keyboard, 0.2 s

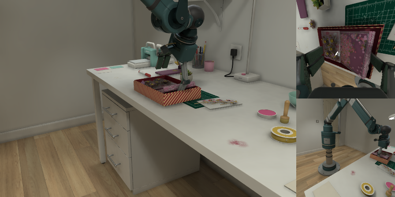R 91 295 1110, -23 88 42, 42 48 -77, 157. Camera 379, -1 33 95, 100 2 0

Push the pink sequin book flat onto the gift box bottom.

> a1 f10 w2 k6 l3 x1
